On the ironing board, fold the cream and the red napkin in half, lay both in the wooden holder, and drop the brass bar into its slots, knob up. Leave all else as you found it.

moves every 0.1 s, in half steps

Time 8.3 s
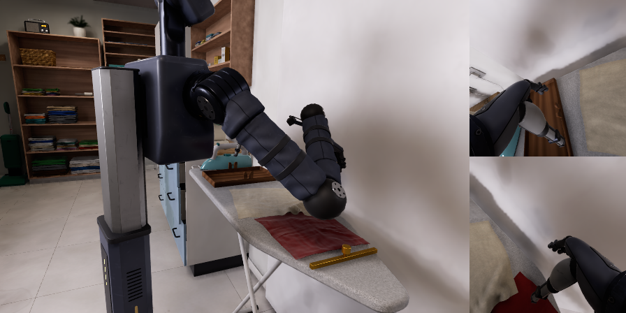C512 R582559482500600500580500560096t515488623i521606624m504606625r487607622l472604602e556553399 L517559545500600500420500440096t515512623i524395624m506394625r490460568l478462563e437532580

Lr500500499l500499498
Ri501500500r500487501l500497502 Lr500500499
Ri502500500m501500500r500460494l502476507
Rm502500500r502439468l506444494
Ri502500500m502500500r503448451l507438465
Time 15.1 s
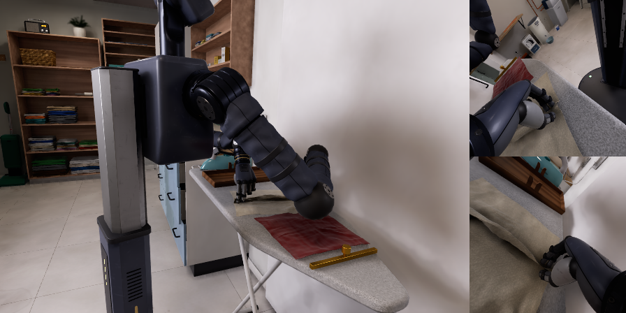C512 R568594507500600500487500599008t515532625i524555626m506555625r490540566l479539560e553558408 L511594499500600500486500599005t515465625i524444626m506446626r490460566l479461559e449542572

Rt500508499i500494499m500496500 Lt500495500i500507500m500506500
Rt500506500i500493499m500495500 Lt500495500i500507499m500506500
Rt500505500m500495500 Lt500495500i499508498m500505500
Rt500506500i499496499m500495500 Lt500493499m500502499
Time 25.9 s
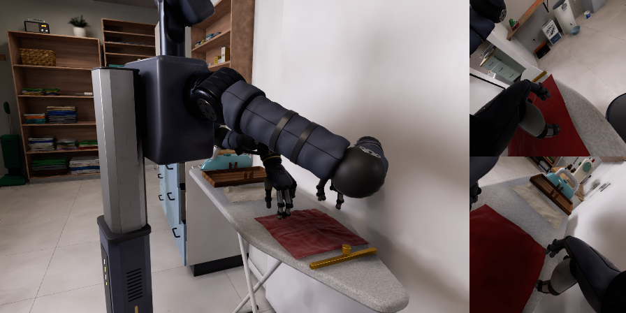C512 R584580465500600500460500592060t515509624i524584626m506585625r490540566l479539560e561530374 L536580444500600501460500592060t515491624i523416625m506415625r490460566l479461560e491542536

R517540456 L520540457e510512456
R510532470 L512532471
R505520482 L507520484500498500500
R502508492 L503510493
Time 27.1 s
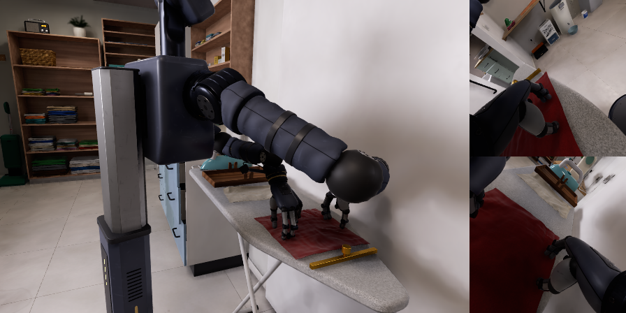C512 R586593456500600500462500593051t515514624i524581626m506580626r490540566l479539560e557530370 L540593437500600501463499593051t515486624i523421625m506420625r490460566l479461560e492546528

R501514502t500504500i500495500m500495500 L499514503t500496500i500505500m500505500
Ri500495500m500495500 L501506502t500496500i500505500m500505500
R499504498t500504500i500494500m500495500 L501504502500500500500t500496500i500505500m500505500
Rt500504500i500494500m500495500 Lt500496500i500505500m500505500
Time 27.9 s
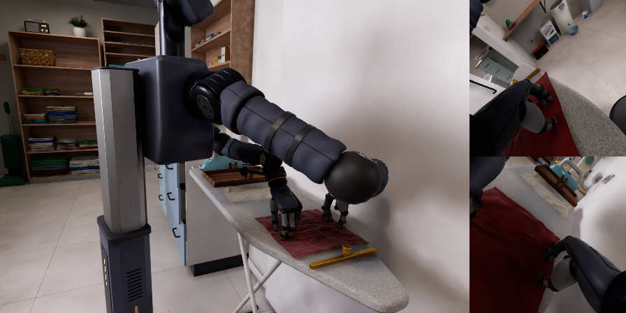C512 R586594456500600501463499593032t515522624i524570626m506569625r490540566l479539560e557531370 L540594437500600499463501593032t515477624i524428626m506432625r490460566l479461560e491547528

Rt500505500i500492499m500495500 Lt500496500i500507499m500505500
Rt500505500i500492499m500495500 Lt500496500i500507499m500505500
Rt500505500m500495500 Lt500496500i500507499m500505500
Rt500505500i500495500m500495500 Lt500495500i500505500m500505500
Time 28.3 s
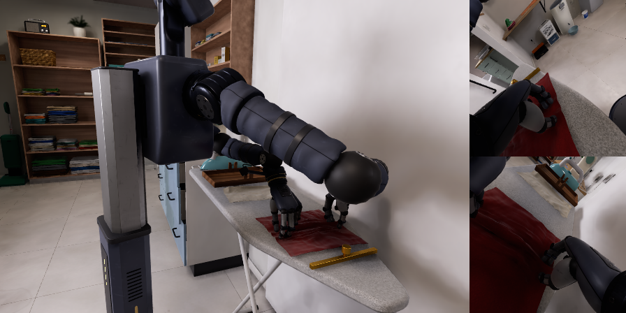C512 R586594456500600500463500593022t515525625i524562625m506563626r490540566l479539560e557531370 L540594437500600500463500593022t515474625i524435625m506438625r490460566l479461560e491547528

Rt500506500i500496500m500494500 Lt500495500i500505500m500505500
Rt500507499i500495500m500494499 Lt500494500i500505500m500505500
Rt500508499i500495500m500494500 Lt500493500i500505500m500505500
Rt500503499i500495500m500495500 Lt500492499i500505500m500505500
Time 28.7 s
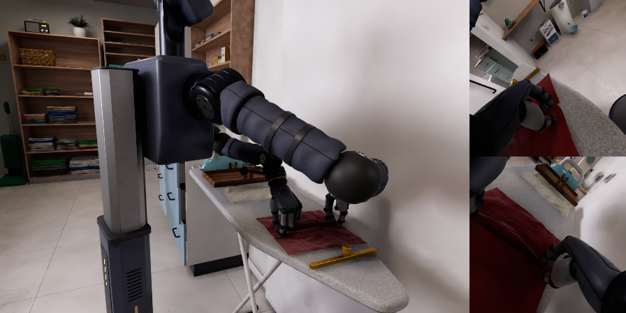C512 R586594456500600500463500593012t515529625i524556625m506556625r490540566l479539560e557531370 L540594437500600500463500593014t515471626i524440626m506444626r490460566l479461560e491547528

Ri500495500m500495500 Lt500491499i500505500m500505500
Ri500494500m500495500 Lt500497499i500506500m500506500
Ri500494500m500495500 Li500506499m500506499
Ri499494499m500495500 Li499506499m500507499
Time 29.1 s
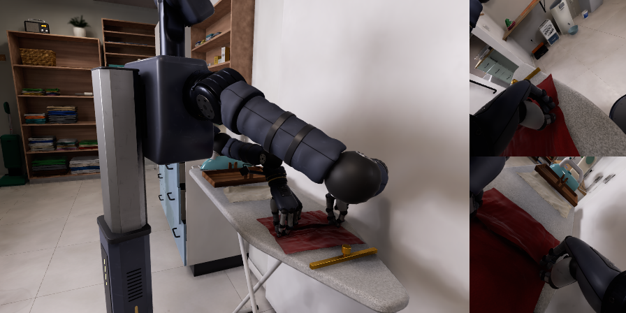C512 R586594456500600500463500593006t515530624i525551626m506551625r490540566l479539560e557531370 L540594437500600500463500593006t515469625i524446625m506449626r490460566l479461560e491547528

Rt500502500i499497499m500499499 Li500506499
Rt501512497i498495498m499495497r500500499l500500499 Li500504500
Rt502522493i497491496m499491495r500500497l501500497 Li500504500m500501500
Rt503527489i496487494m499489493 Lt501493499i499501500m499503499
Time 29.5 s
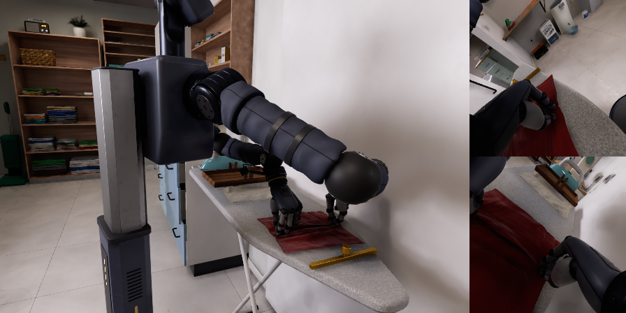C512 R586594456500600500463500593000t516534623i523548625m507548624r490540564l479539558e557531370 L540594437500600500463500593003t515469625i524451625m507451626r490460566l479461560e491547528

Rm499489494r500500497 Lt502482495i498505498m499508496r500500498l500500498
R502502499t503523491r500500497l501500498 L499504503t503472490i497509495m498513492r500500497l501500497
R503492498t503521492i499487494m501492496l500500498 L500490500t503475490i497508496m498512493
R504476500t503520493i499487495r499500497l500500498e506482494 L498474501t502476491r500500497l501499497
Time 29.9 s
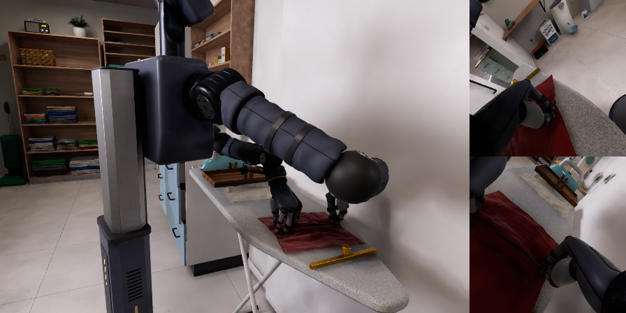C512 R587593456500600500463500593000t514536623i518549625m504543622r491540561l479539555e557531370 L540593437500600500463500593000t515465624i521457623m507453625r490460563l479461557e491547528

R503466501m501495498r499500497l500500498 L497464499m498511494r500500497
R499464503t504519493i502487495l500501498 L497462499t502477492l501500498
R498476501r500501498l500501498 L497476499i500506497r500500497l500500498
R500492500r500501498l500501498 L499492498t502479492l500500498
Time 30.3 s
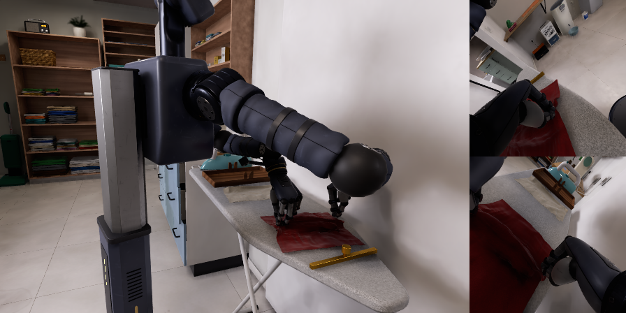C512 R587587456500600500463500593000t515540622i520548625m504542622r490541558l478540553e558527369 L539587437500600500463500593000t515462624i522454624m505452626r490460560l479460554e493544529

Rt502514495l500501498 Lr500499497l500500498
Rt502514495r500501499 Lt502481492l500499498
Rr500501499l500501499 Li497506497r500499498
Ri500492496m501499498r500502499 Lr500499498
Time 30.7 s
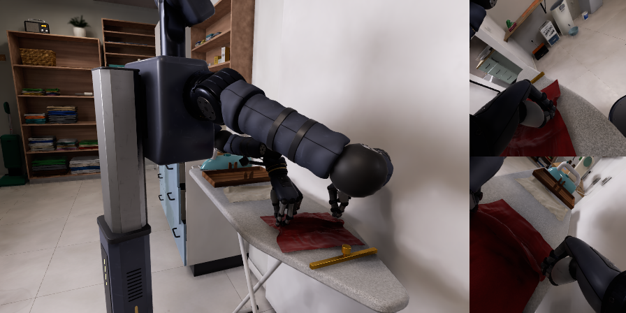C512 R587587456500600500463500593000t515540623i520548625m504542622r490542556l478541551e558527369 L539587437500600500463500593000t516461624i523454624m505452626r490459557l479459552e493544529

Ll500499499
Ri500492496 Lr500499499
R500500500t501509497i500495498m500501500r500501498l500501499 Lr499499499
Rt500504498i500499499m500503501 Lt501483493m500510494
Rt499496500i502508501m500511503r500499501l501499501 Lt501494497i501497500m501500497r500500502l500501501
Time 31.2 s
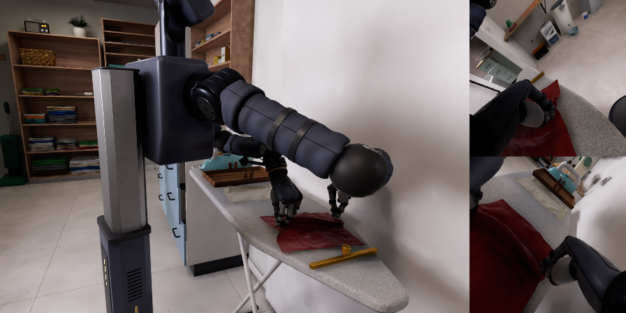C512 R587587456500600500463500593000t516540623i523547625m505545622r490543555l478543550e558527369 L539587437500600500463500593000t516461624i522453624m505452626r490458556l478458551e493544529

Rt499482502i503523503m501525505r500498504l501497505 Lt499512501i502480503m501487499r500501504l501502506
Rt499475502i502530502m500528504r500496508l501497508 Lt499523501i502473502m501474501r500502508l501502505
Rt499479501m500524500r500498509l500499505 Lt499525501i501478501m500471500
Ri499514499l500500502 Lt500516500i499486499m500481500l500500502
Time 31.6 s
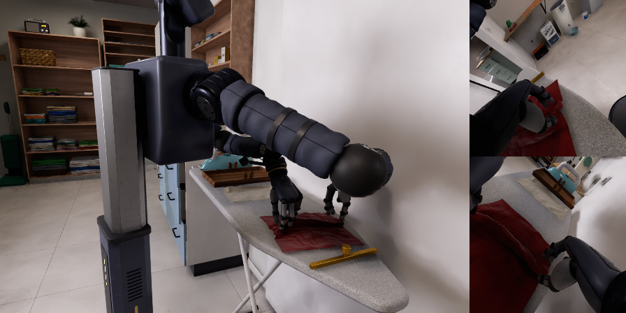C512 R587587456500600500463500593040t515518625i525574627m506573627r490540562l478539557e558527369 L539587437500600500463500593035t515479625i524430626m507429626r490460563l479461556e493544529

Ri499506499l500500502 Lt500506500i499492499r500500502l500500502
Rt500499500i499502499 Lr500500502
Rt501500500i499500499r500500501 Ll500500502
Rt501501500l501500501
hold
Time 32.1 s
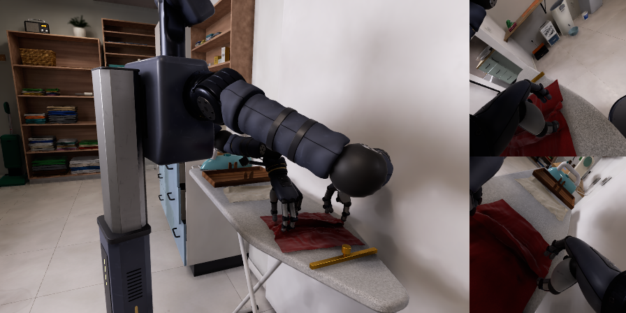C512 R587587456500600500463500593049t515515624i523578626m506579625r490540566l478539559e558527369 L539587437500600500463500593049t515485625i523422626m506422625r490460566l478461559e493544529

R501498497500504500500 L500498504500504500500l501500501
R500498493500508500500 L502498506500508500500
R500498488500512500500 L503498512500512500500
R500498486500516500500 L502496515500516500500
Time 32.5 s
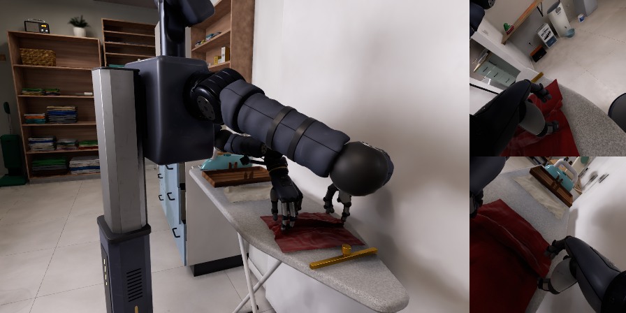C512 R587587455500600500468500595048t515515624i523578626m506579625r490540566l479539559e557526367 L540587439500600500468500595049t515485625i523422626m506422625r490460566l479461560e493544530

R500496486500518500500 L503496517500516500500
R500496486500516500500 L502496515500516500500
R500496488500512500500 L500498512500514500500
R499498491500508500500 L500498507500508500500
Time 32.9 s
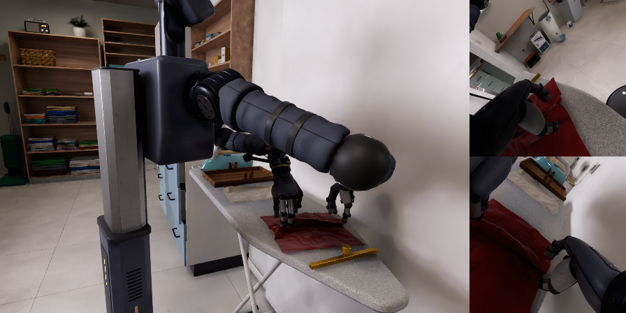C512 R587586452500600500479500598048t515515624i523578626m506579625r490540566l479539559e556522363 L540586442500600500480500598049t515485625i523422626m506422625r490460566l479461560e494542531

L502498503
hold
L500500500
hold
hold
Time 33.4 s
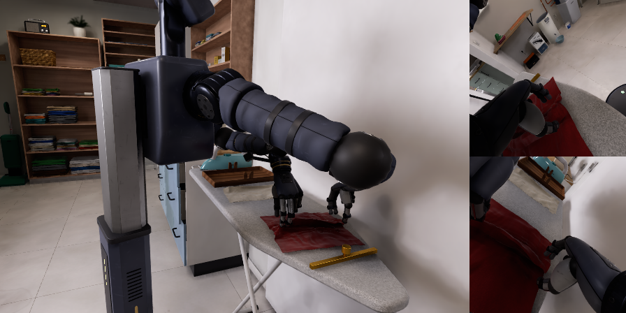C512 R587586451500600500481500598048t515515624i523578626m506579625r490540566l479539559e555521362 L540586442500600500481500598049t515485625i523422626m506422625r490460566l479461560e494542532

R502520499502502499500 L498520501500502500500
R503538498 L498540501497502499500
R501540497 L497542499
R500532500503500501500 L500532500
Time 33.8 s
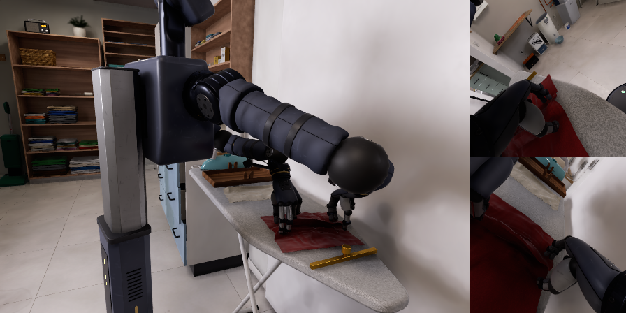C512 R588591451500600501481499598048t515515624i523578626m506579625r490540566l479539559e555524363 L540591442500600499482501598049t515485625i523422626m506422625r490460566l479461560e492545531

R500520500 L500520500
R500510500 L497510499
L498506501
L501506502498500501500t501499500
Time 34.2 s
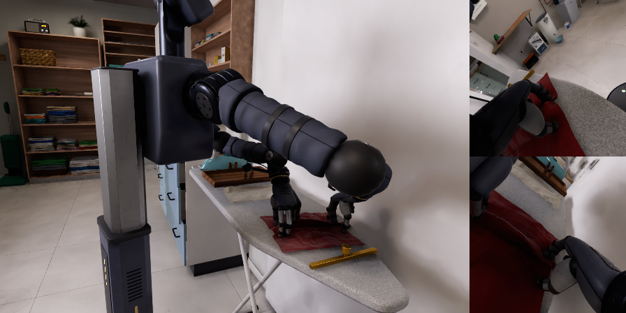C512 R588594451500600502482498598048t515515624i523578626m506579625r490540566l479539559e555525363 L540594442501600499482501598049t514486625i523422626m506422625r490460566l479461560e491546530

R500506500 Lt502499500
Rt500500501
Rt500504500i500495499m500496500 Lt501495500i500504500m500504500
Rt500505500 Li500505500m500505500
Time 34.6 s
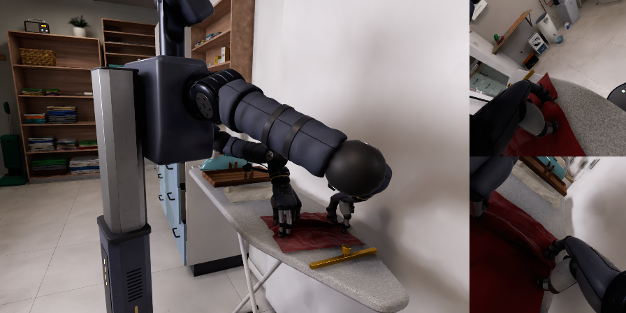C512 R588594451500600501482499598046t515515624i523576625m506577625r490540566l479539559e555525363 L540594442500600499482501598047t514485624i523423626m506423625r490460566l479461560e491546530

Ri500495500m501495500 Lt501495500i500505500m500505500
Rt500505500i500496500m501496500 Lt501495500i500505500m500505500
Rm500495500 Li500505500m500505500
Ri500496500m500495500 Lt501494500i500505500m500505500
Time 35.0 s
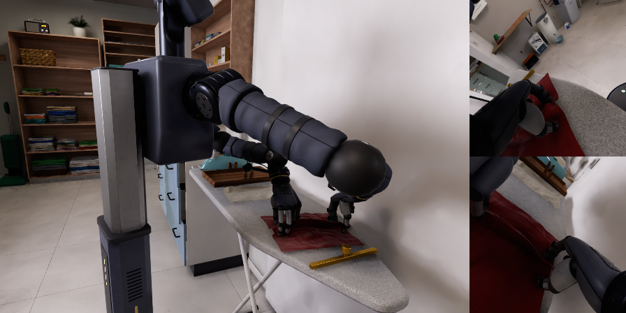C512 R588594451500600501482499598040t515516624i523571625m506571625r490540566l479539559e555525363 L540594442500600499482501598040t514485625i523430626m506430625r490460566l479461560e491546530

Rt500501500i500496500m500495500 Li500506500m500505500
Rm500495500 Li500506500m500505500
Ri500496500m500495500 Lt501499500i500506500m500505500
Rt500501500i500496500m500495500 Li500506500m500505500
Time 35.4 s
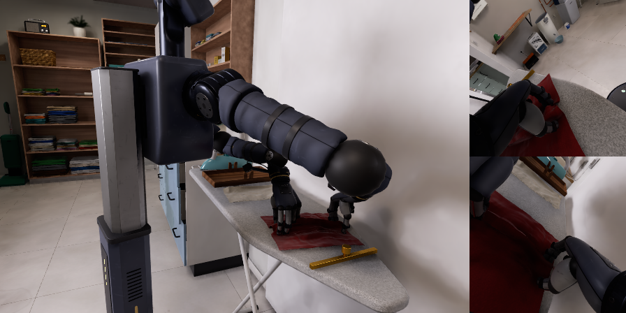C512 R588594451500600501482499598035t515516624i523566625m506565625r490540566l479539559e555525363 L540594442500600499482501598034t514485625i523436626m506436625r490460566l479461560e491546530

Rm500495500 Li500506500m500505500
Ri500496500m500495500 L500506500i500506500m500505500
Ri500496500m500495500 Lt501498500i500507500m500505500
Ri500496500m500495500 Li500507499m500505500
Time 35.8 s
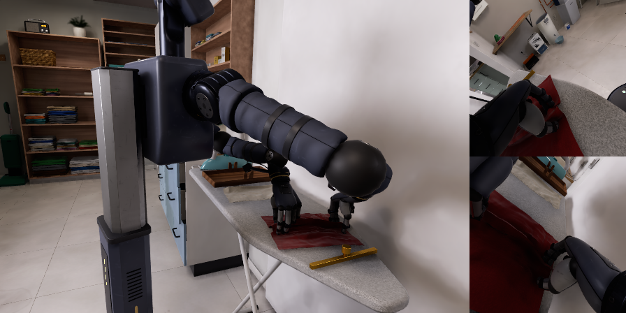C512 R588594451500600501482499598029t515516624i523562625m506559625r490540566l479539559e555525363 L540594442500600498482502598028t514485625i524442627m506442625r490460566l479461560e491546530

Ri500496500m500495500 Li500508499m500505500
Ri500496500m500495500 Li500508499m500505500
Ri500496500m500495500 Li500506500m500505500
Ri500495500m500495500 Li500506499m500506500
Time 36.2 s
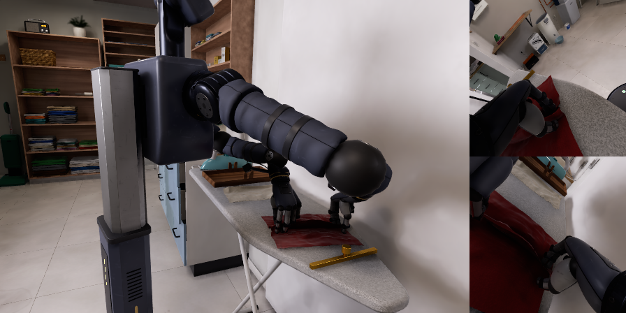C512 R588594451500600501482499598025t515516624i523557625m507554625r490540566l479539559e555525363 L540594442500600499482501598020t514484625i524450626m506448626r490460566l479461560e491546530

Ri500495500m500495500 Lm500506500
Ri500495500m500495500 Lt501490499i499503499m500502499
Ri500495500m500495500 Lt502479496i497507497m499506496r500499498l500500498
Ri500495500 Lt503468492i496511495m498510493r500500497
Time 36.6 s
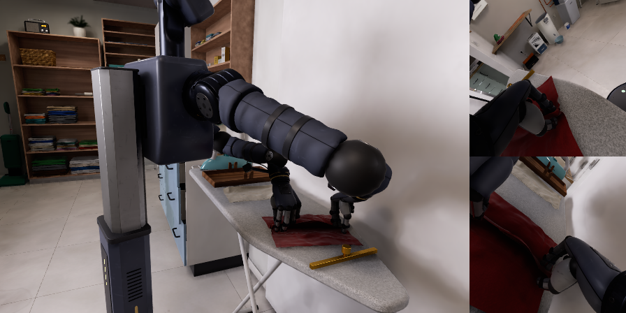C512 R588594451500600502482498598020t515515625i524551626m507548626r490540566l479539559e555525363 L540595442500600499482501598003t515473623i522456623m506454623r490460565l479461559e491546530

Ri500495499 Lt503470491i496511494m499511493l501500497
Rt501517498i499495498m499495497r500500499 Lt502478493i497509496m498509496r500500497
Rt502528495i497492497m498490495r500500497l500500498 Lt502477493i496508496m498509496r500500497l501499498
Rt503535491i497490495m498488492 Lm499509496l500500498
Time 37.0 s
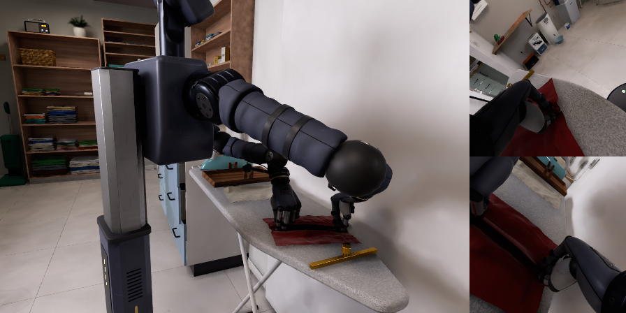C512 R588594451500600502482498598000t516529623i522545624m506543623r490540564l479539558e555525363 L540595442500600499482501598000t515469623i520455624m506457623r490460562l479460556e491546530

Rt502528492i497490496r500500497l501500497 Lt503477492i499511494r500500497l500500498
Rt501524492i497490495m498492495r500500497 Lt503476492l500500498
Rt501524492r500500497l501500498 Li499512494r500499497l500499498
Rt501524492r500500497l500500498 Ll500499498
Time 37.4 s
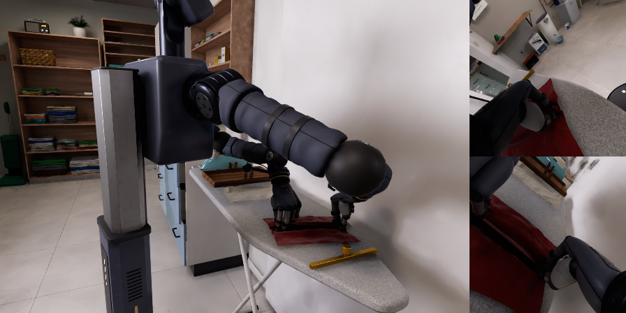C512 R587594451500600502482498598000t516531623i521546624m506543623r491540561l480539555e555525363 L540595442500600498482502598000t515468623i522454624m506457624r490460559l479460553e491546530

Ri497488494r500500497l500500498 Lm499509494r500499498l500499498
Rt502524491l500500498 Li496511495r500499498l500499498
Rr500501497l500501498 Lt502476491
Rl500501498 Lr500499499
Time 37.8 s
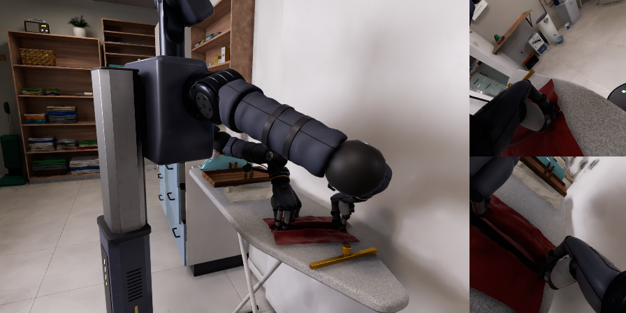C512 R587594451500600502482498598000t517531623i523546624m506543623r491540558l479540553e555525363 L540595442500600498482502598000t515468623i523455624m505457623r490459556l478459551e491546530

Lr499498499
Rt501525491i496489495r499501499l500501499
R503504501 L497502499
Rr499501499l500501499
Ri497488494r500502499
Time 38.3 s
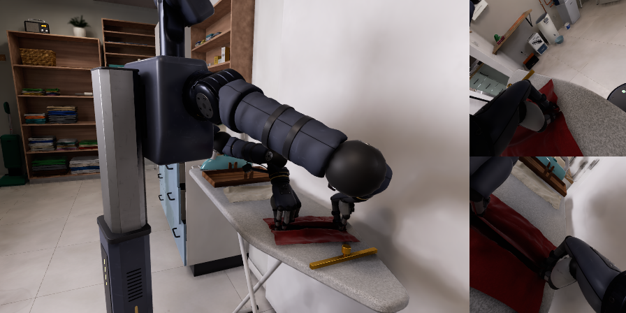C512 R587594451500600502481498598000t516531623i521546624m506543624r490541557l479541552e555525363 L540595442500600499482501598000t515468623i523455624m505457623r490457556l478458551e491546531

hold
L500502500
Ri495489495
Rt501524491i495490495 Lt503477492m499508495
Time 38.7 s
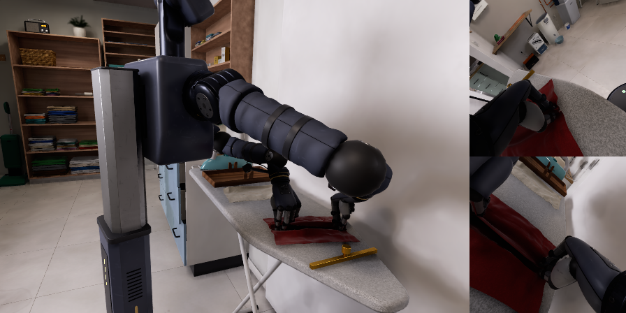C512 R588594451500600502482498598000t517531624i524545624m506543624r490543556l478542551e555525363 L540595442500600498482502598000t515468623i523455624m505457623r490457556l478458551e491546531

R503492501t501522492i495491496m499492495 L500490500t502479492i497510495
R503476501497500499500t501521493 L499474498t502480493i497509496m499507496
R503466501t501520493i500489495 L499464498503500501500t502481493
R500464500t501519494m499493496 L498462501m499506496
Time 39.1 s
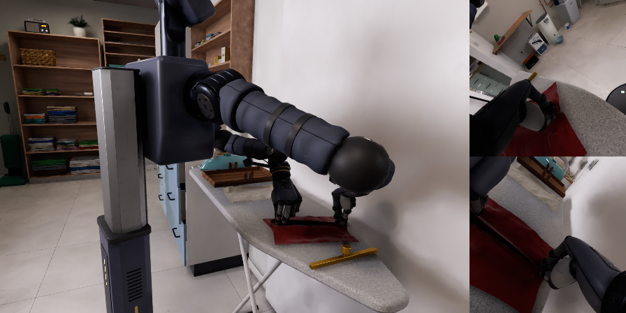C512 R588589451500600501482499598000t517531623i523546624m505543624r490543556l478542551e555523363 L540589442500600500482500598000t515468623i523455624m506457624r490457556l478458551e492544531

R498474501i497491496m500494496 L498474501t502481494
R498490501 Lt502482494i497508497
hold
Rt501518494
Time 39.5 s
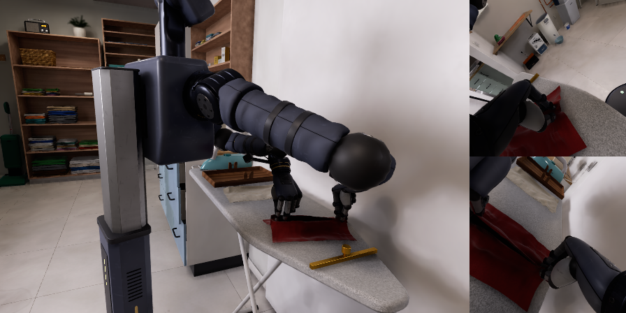C512 R588587451500600501481499598000t516532624i521547624m504543623r490543556l478542551e555522362 L540587442500600500482500598000t515468623i524455624m505457624r490457556l478458551e493543531

L499500498
Li497507497
hold
hold
hold
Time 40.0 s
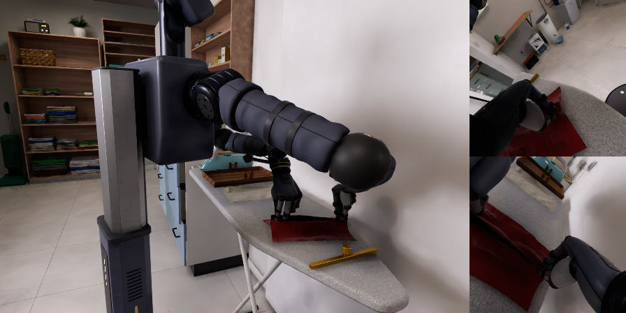C512 R588587451500600501482499598000t516532624i521547624m504543623r490543556l478542551e555522362 L540587442500600500482500598000t515468623i524455624m505457624r490457556l478458551e493543531

R499486506497496499500m501495497 L499486498499496498500
R496466512494490499500 L500468496496490498500
R491442523491482496500t501517494 L498444494492484498500e507478519
R488426529486478497500 L498426494487478499500e514460529
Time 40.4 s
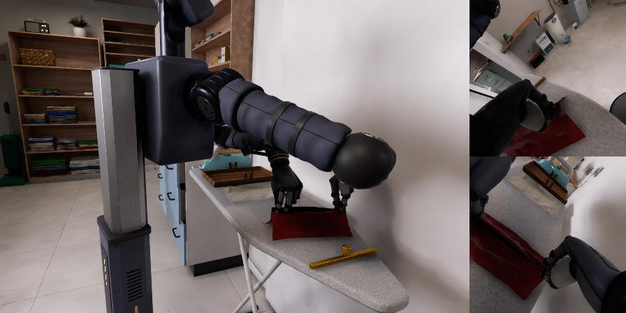C512 R587578454502600496472505596000t516532624i521547624m506543624r490543556l478542551e557522364 L540578440502600495473505596000t515468623i524456624m505457624r490457556l478458551e494541533

R489422535483478496500 L499422498483476496500e509458537
R490430540481480496500 L499432506480480494500e496476538
R488462545476486492500 L494460520476486492500
R485494552475490490500 L489494535475492490500
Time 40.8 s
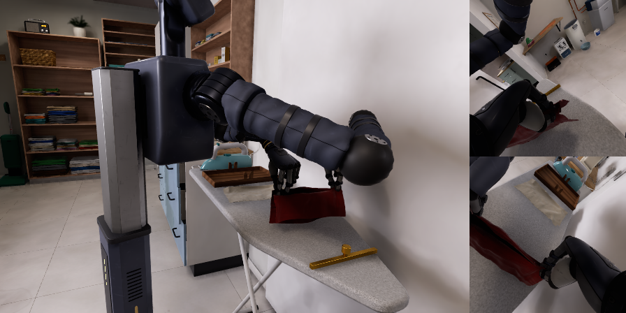C512 R584566462509598480461522589000t516532624i521547624m506543624r490543556l478542551e565524376 L539566442509598480461522589000t515468623i524455624m505457623r490457556l478458551e492536542

R480524558475496490500 L482526549475496490500
R476544560477500491500 L475546558477498491500
R475552561483500492500 L472554560482500495500
R473552562487500494500 L472554560488500496500
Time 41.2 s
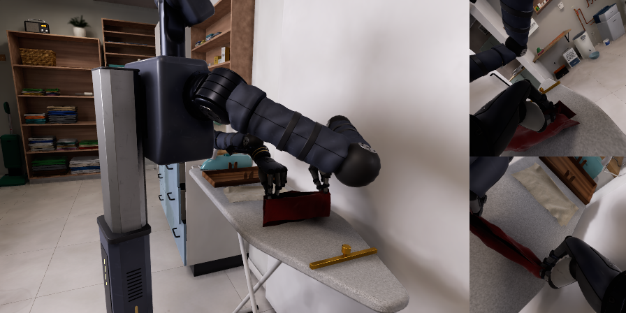C512 R579575475515593466462538585000t516532624i521547624m506543624r490543556l478542551e569531394 L534575455515593466461537584000t515468623i524456624m505457623r490457556l478458551e475546555

R473552559492500495500 L475552558492500495500
R476552555496498498500 L476552555496500498500
R480550551 L478550552
R481546545500500500500 L479546546498500501500
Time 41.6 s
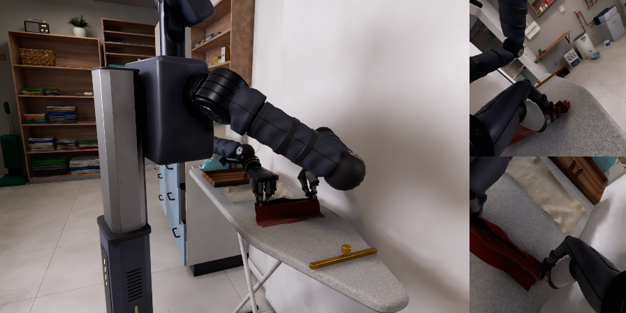C512 R574586487517591463462541583000t516532624i521547624m506543624r490543556l478542551e568538407 L529586466517591463462540583000t515468623i524456624m505457623r490457556l478458551e461548562

R482538539 L482538539
R485528536 L486530535
R488518526 L490520525
R493512516 L492512517
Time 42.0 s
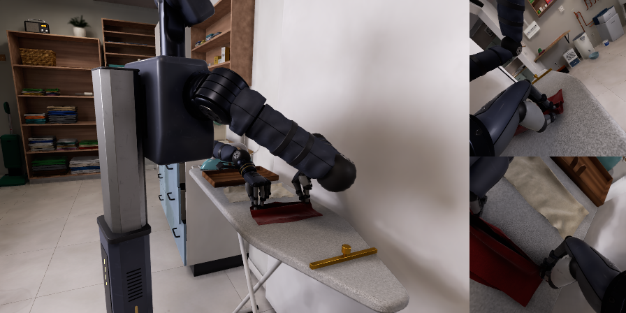C512 R570592493517591463462541583000t516532624i521546624m506543624r490543556l478542551e566542414 L526592473517591463462541583000t515468623i524456624m505457623r490457556l478458551e454548565

R497506507
Rm499494496
L500500500
hold
Ri499491496 Lt501483495i496506497m500505497
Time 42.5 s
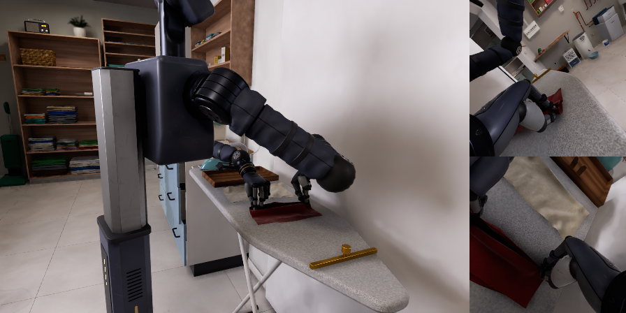C512 R570593494517591463462541583000t516532624i521546624m506543624r490543556l478542551e566542415 L525593474517591463462541583000t515468623i524456624m505457623r490457556l478458551e453549566

R500498500t500512497i501497499m500501499r500499502l500499501 Lt501488497i499500500m500499499r500501502l500501501
R501498502t499502499i503511501m501514501r500498506l501498505 L500498500t500498500i501489502m501486502r500501504l500501503
R499496503t499495501i502518502m500519502 L499496503t500505501i501481502m500481502r501503507l501503506
R497494507503500501500t499492501i501520500m500516500l500499504 L497494507503500501500t500508501i500483500m500484500r500502508l501502507
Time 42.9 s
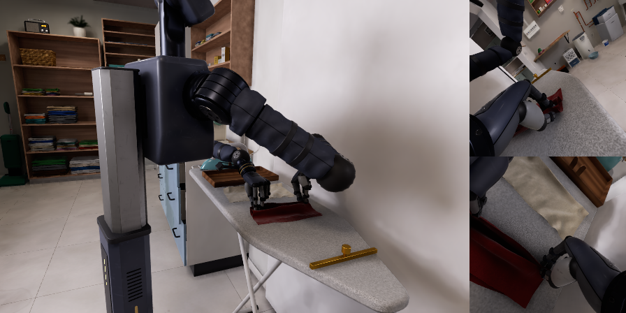C512 R570592494517591463462541583006t516533623i523554625m506555624r490541561l479540555e566542415 L525592474517591463462541583005t515466624i524447626m506446625r490459560l478460554e453548566

R494484513507500503500i500514500m500514501r500500502 L494484513507500503500i500485499m500486501l501501505
R492470514512500504500t500497500m500507500r500500502l500500502 L492470514512502504500i500491499m500493500
R498446504523500509500r500500502e508484467 L498446501523502509500i500496500l500500501
R506428487532500513500r500500502 L505426485532500513500m500499500r500500501
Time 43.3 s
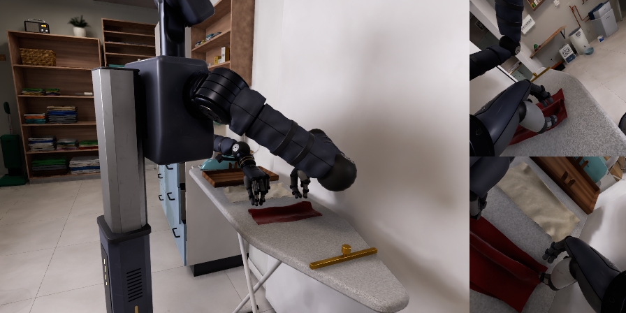C512 R569585497513595472461531587026t515526624i523568625m506567625r490541563l478539557e567540412 L524585476512595472461531587026t515474624i524433625m506433625r490460565l479461559e457542569

R515416467536500515500r500500502l500500502 L513416468536500515500e605430483
R517418456536500515500r500500502 L518416458536498515500
R514434463527500513500 L515434464529498512500
R508456476517500508500 L508456476517500508500
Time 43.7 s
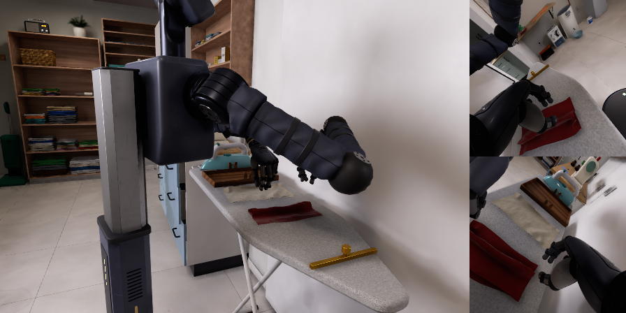C512 R572569490502600497459504591026t515526624i523568625m506567625r490541566l478539559e567536396 L527569470502600497459504591026t515474624i524433625m506433625r490460566l478461559e479528564

R504480491508500505500 L504478491508500505500
hold
hold
hold
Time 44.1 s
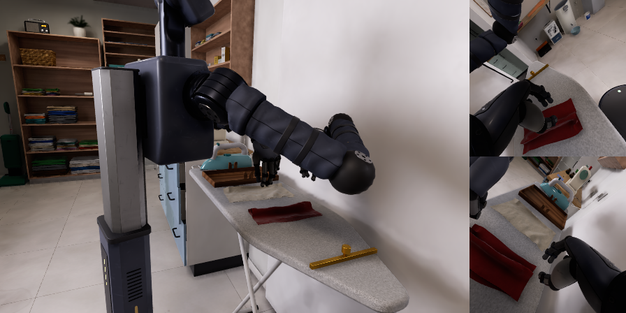C512 R572566489500600500459500591026t515526624i523568625m506567625r490541566l478539559e567536394 L528566469500600500458500591026t515474624i524433625m506433625r490460566l478461559e483525561

hold
R493520497500502500500 L501520502500502500500
R488542496 L504542507
R481564493500504500500 L509564511499504498500
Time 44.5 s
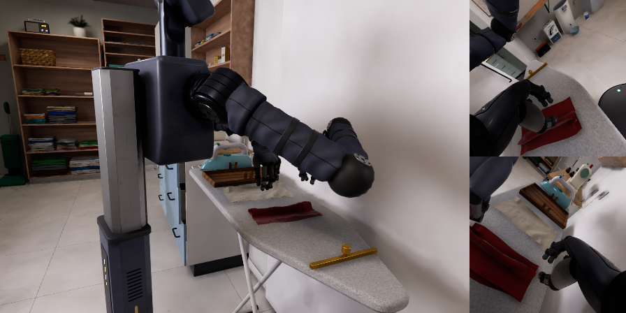C512 R571571488500600500459500591026t515526624i523568625m506567625r490541566l478539559e566537393 L528571469500600500459500591026t515474624i524433625m506433625r490460566l478461559e482527561

R479578492500504500500 L512580511499506498500
R480580491500504500500 L511580510500504500500
R486572492 L507570507500502500500
R491558496502502499500 L503556505
